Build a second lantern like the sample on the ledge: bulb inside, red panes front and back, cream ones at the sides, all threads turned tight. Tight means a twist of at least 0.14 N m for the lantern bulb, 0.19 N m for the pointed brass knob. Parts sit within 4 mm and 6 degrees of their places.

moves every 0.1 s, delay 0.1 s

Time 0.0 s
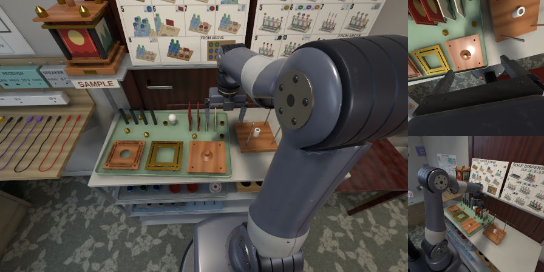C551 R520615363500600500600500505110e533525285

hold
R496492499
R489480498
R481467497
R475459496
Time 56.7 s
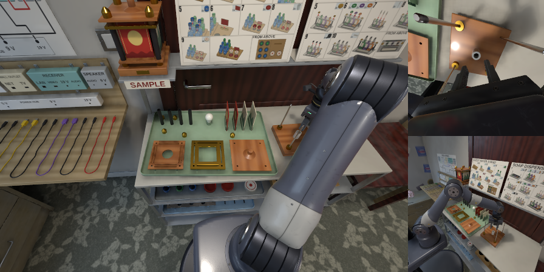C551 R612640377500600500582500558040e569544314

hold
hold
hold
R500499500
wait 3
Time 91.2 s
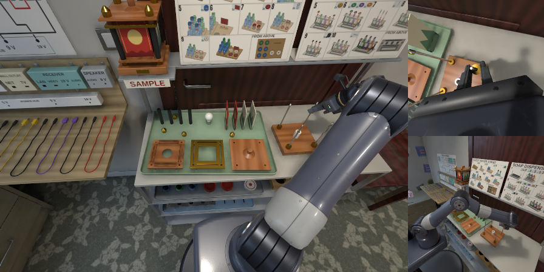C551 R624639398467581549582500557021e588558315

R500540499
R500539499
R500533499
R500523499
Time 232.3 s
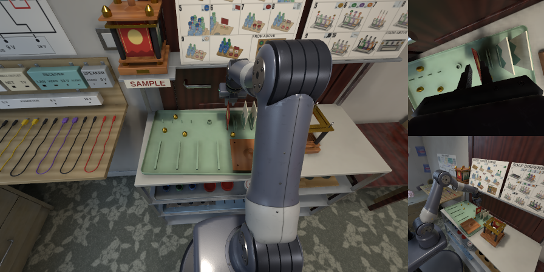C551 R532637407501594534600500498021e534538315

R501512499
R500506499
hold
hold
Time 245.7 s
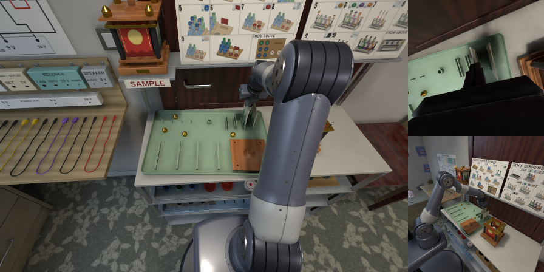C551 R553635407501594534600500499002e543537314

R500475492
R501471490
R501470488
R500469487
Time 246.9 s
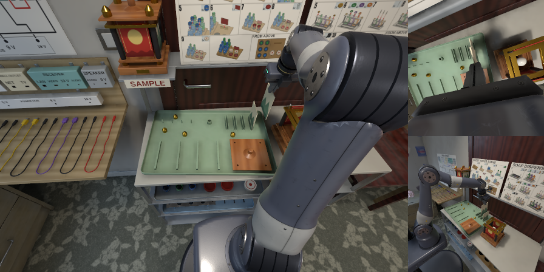C551 R573604390499594534600500503002e547527292

R544487481499498499500
R542488481500498499500
R538490483500498500500
R527498488
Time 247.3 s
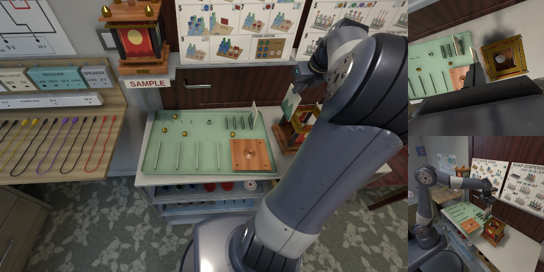C551 R591599382498594534600500507002e552527290

R514506493500499500500
R504506497
hold
hold
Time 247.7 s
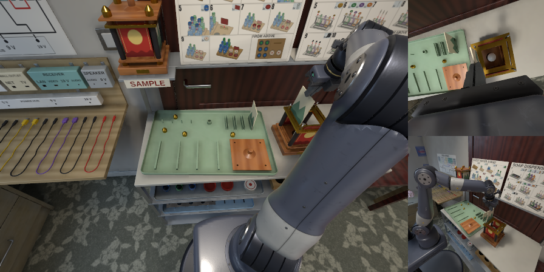C551 R596600379497594534600500508002e553527290

hold
hold
hold
R500500500
hold
hold
R500499500
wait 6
R500504499500501500500
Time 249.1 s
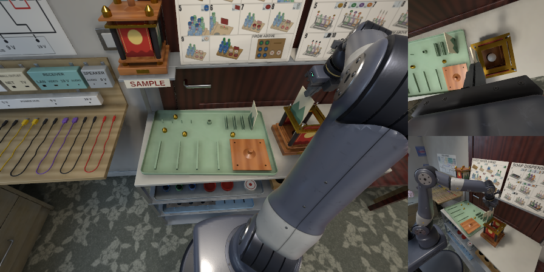C551 R596600379497594534600500508002e553527290

R500508500
R500508500
R500506500
R500503499
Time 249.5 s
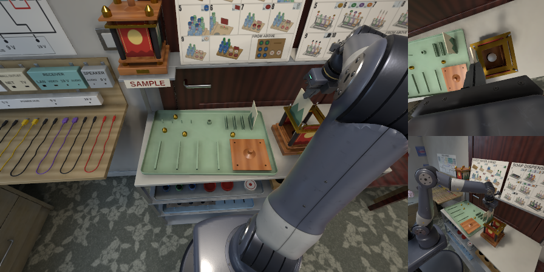C551 R596603380497594534600500507002e554528290

hold
hold
R500510499
R500521500
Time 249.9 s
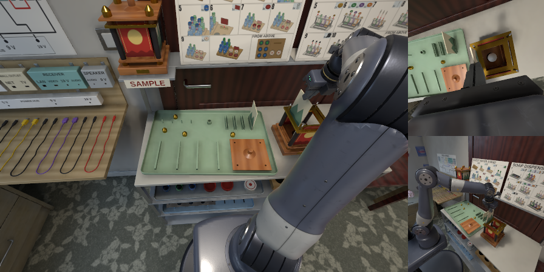C551 R596604380497594534600500507002e554528291

R499529500
R499530499
R500531499
R500530499
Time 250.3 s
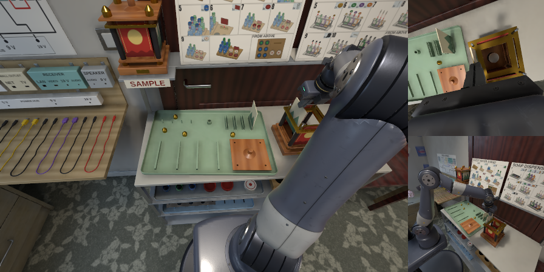C551 R596617379497594534600500507002e556529294

R500525499
R500519499
R500514500
R500510499
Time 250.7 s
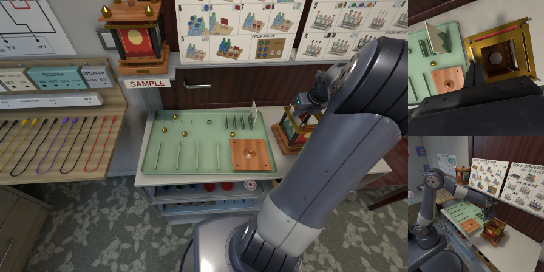C551 R596627379497594534600500507002e558531297

R500504499
R500501499
hold
hold
R500500500500500500512
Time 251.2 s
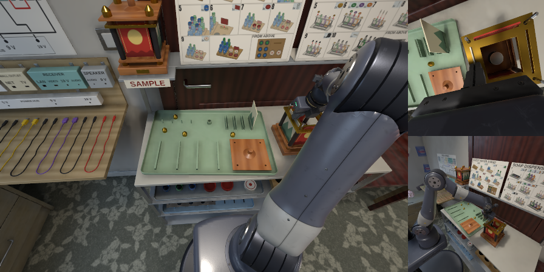C551 R596629379497594534600500507002e558531298

hold
hold
hold
hold
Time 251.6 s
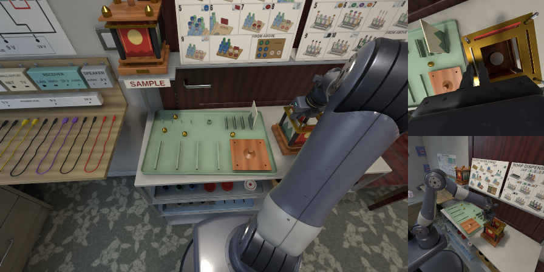C551 R596629379497594534600500507014e558531298

hold
R499488499500500500507
R497479501
R487481510501501500500
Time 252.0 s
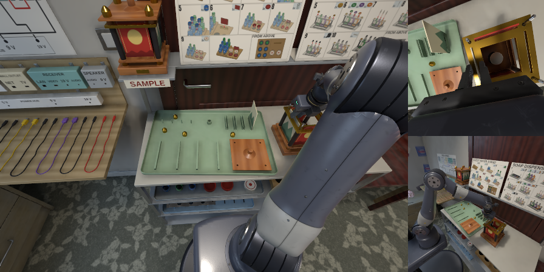C551 R596625380498594534600500507021e557530296

R475490520500502500500
R468499526500503500500
R465505528500503500500
R465508528500503500500
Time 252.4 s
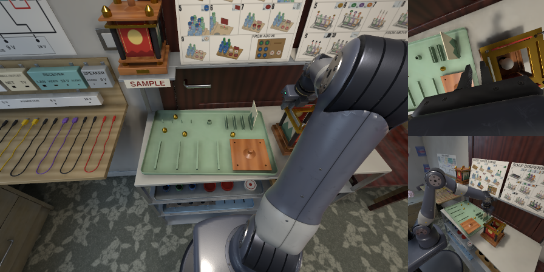C551 R584624390499594534600500503021e553531301

R464508529501503500500
R465508528501502500500
R466507527500502500500
R472506522500502500500
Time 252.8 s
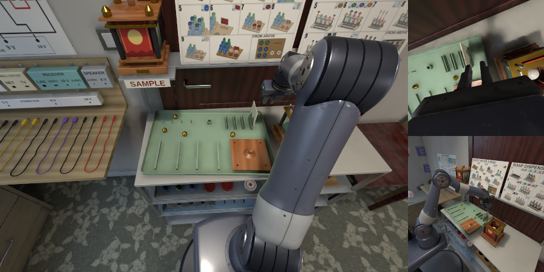C551 R568627403501594534600499499021e549535309

R481504515
R490502507501501500500
R497500502
hold
